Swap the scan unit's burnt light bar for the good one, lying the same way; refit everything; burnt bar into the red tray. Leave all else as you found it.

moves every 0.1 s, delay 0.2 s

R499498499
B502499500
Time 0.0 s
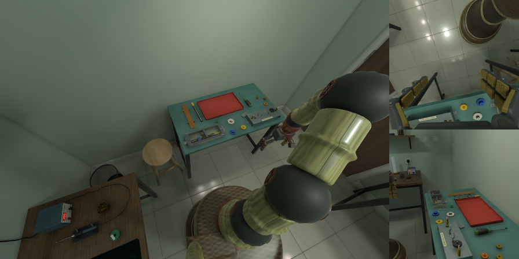C557 R617707352500600501401500485132e579556300

B508496500
B516492500
B525487500
B532484500
B537481500
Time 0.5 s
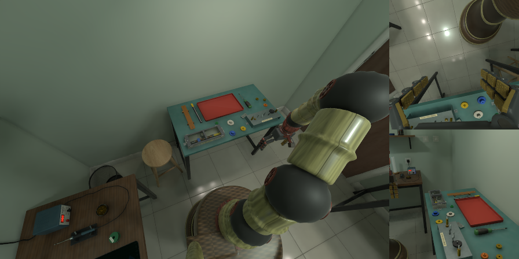C557 R618707353500600501401500485132e579556300

B540480500
B541479500
B540479500
B538480500
B534483500
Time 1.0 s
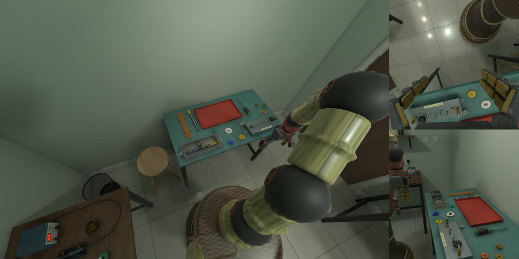C557 R617707352500600500401500485132e578556297

B528486500
B521489500
B513493500
hold
hold
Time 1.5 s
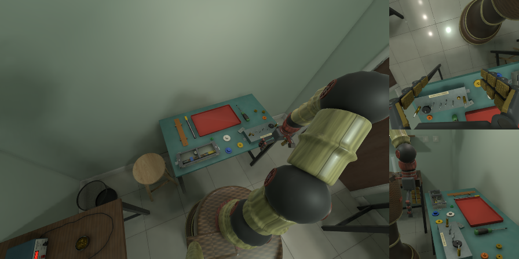C557 R617707351500600500401500485132e578556297

hold
hold
hold
hold
hold
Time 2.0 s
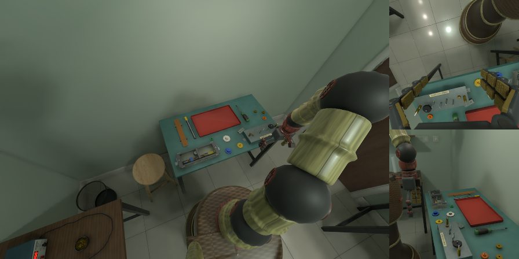C557 R617707352500600501401500485132e579556300

hold
R497490511500499500460
R496484526500498500460
R494490545500497500460
R491502555500496500500
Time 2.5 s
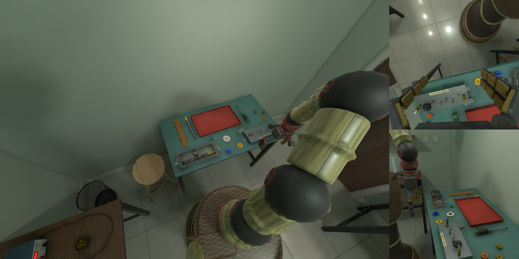C557 R617705355500600501401500484132e578556300

R491508561500496500500
R491508562501496500460
R491507561501496499460
R490506561502496499460
R490506562502496500460
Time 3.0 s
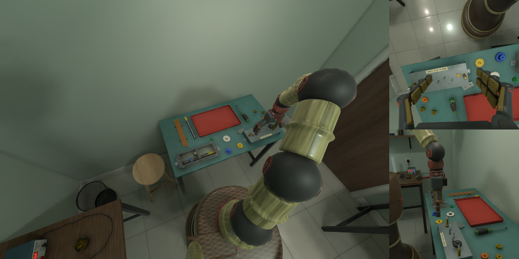C557 R613707384499600499403499478112e577565315

R491507562501495500460
R491508562501495500466
R491509561502496500500
R491512559502496500500
R492517554501496499500
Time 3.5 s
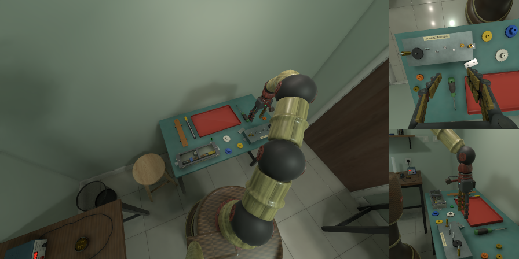C557 R608712416500600499405499470066e576582333

R494526538
R497530519
R499520505502500500500
hold
R500497498
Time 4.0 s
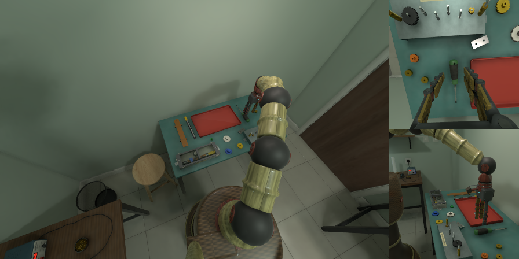C557 R605724435500600498406499466055e575606346

hold
hold
hold
R499497499
R499496498
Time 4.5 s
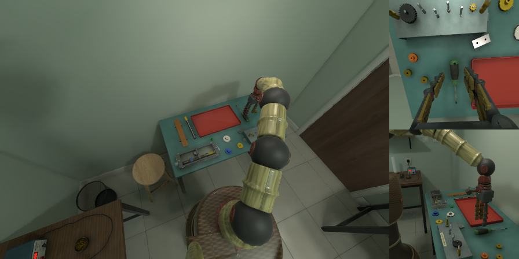C557 R606725436500600500406500466055e575607347

hold
hold
hold
R498512500500499500491
R498526501
R497534501500499500500
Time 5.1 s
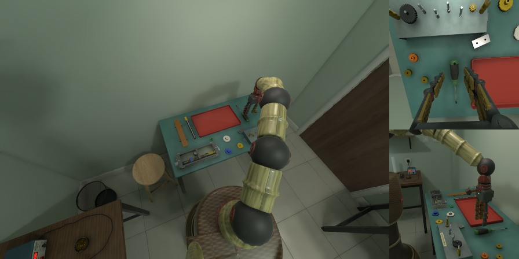C557 R606724436500600500406500466055e575606347

R499528501
R499523499
R499519498
R499511498
hold
